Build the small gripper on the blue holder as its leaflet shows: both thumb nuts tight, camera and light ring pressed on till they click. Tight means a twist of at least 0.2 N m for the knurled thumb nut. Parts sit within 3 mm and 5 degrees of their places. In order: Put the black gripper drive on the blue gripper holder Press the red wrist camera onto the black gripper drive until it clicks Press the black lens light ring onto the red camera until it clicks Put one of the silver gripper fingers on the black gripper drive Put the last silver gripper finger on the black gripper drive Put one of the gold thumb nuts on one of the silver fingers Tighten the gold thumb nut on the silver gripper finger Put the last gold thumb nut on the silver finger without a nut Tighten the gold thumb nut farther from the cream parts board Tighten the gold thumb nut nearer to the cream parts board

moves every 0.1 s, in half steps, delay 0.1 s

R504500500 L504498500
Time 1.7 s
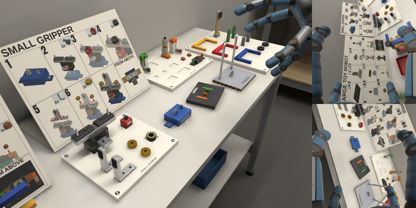C536 R566576425420560505504498600195t500390679i609500679m500609679r391500679e670615377 L410553294510550586596519478195t500610679i610500679m500390679r390500679e479574191

Ri503500499r497500499
R502498500i513500494r487500494
Ri523500489r477500489
Ri526500486r474500486
Ri521500486r479500486
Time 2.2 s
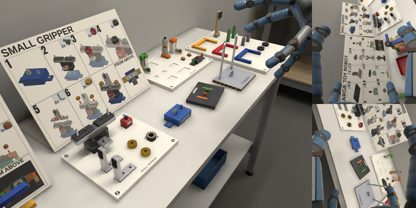C536 R566576425420560505504498600195t500390679i627500671m500609679r373500671e670615377 L410553294510550586596519478195t500610679i610500679m500390679r390500679e479574191

Ri514500489r486500489
Ri505500495r495500495
Ri508500493r492500493
Ri506500495r494500495
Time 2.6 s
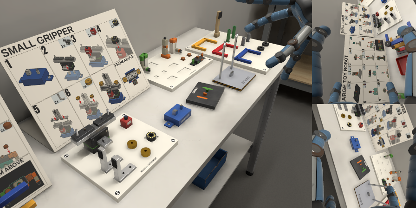C536 R566576425420560505504498600195t500390679i640500663m500609679r360500663e670615377 L410553294510550586596519478195t500610679i610500679m500390679r390500679e479574191

R494502497504496500500t500506500m500494500
R479506492512492497500t500512500m500489500
R456512485525484491500t500512500m500489500
R433516475539474486500t500509500m500489500
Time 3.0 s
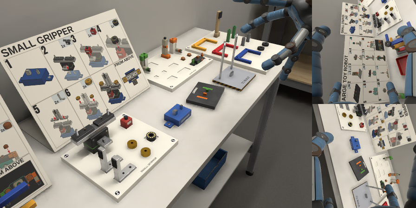C536 R562577424421562505499491600181t500400679i646500658m500601679r354500658e669615378 L410553294510550586596519478195t500610679i610500679m500390679r390500679e479574191

R416518471544466481500t500506500m500489500e488464574
R408520468548462481500t500504500m500489500e482452589
R408522466548460481500t500505500m500490500
R406522466546458481500t500507500m500496500
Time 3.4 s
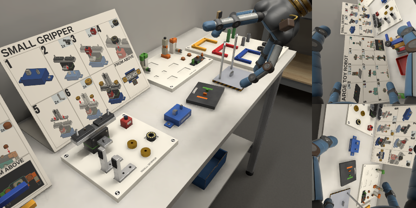C536 R543582418430571508470460587160t500408679i646500657m500587679r354500657e666607393 L410553294510550586596519478195t500610679i610500679m500390679r390500679e479574191

R406522466544456479500t500508500m500497500
R406522468544454479500t500500501i499500500m500494500r501500500e426426591
R404522468542454479500t500509500i497500503m500478499r503500503e415420584
R406522466540454479500t500501499i500500499m500500499r500500499e403418573
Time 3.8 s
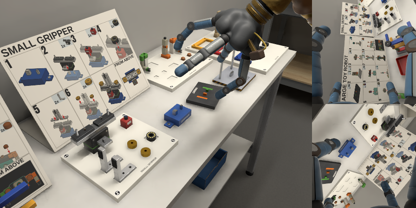C536 R521588411440579511436444553147t500414680i645500658m500581679r355500658e652593414 L410553294510550586596519478195t500610679i610500679m500390679r390500679e479574191

R406522466538452478500t500501499i501500499m500503500r499500499
R406522466536450478500t500498499i501500499m500511500r499500499
R404522466536448478500i503500497r497500497
R406522466534448476500t500501500i505500496r495500496e377416520
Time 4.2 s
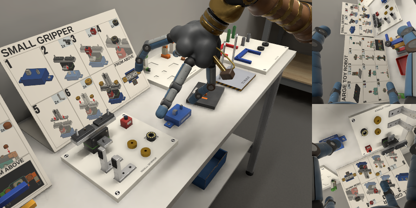C536 R499594403450586514414449508144t500417679i643500660m500580679r357500660e628574428 L410553294510550586596519478195t500610679i610500679m500390679r390500679e479574191

R406522466532448476500e378416507
R406522468530448477500i503500497r497500497
R404522468527446475500
R404522466525444475500
